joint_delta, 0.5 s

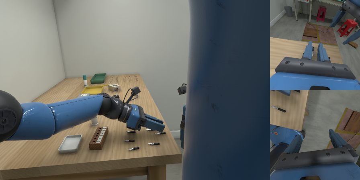R joints 16 9 109 0 -112 133, 479 -331 42, 11 -3 -99, 51 -85 8, 94. L joints -26 36 44 66 -60 94, 579 -229 38, 4 -90 -44, -100 -5 0, 21. Torso joints 635. Camera 29 -151 343, 96 1 -29, 0 -100 -5

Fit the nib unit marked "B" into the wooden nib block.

L501525418533520438493
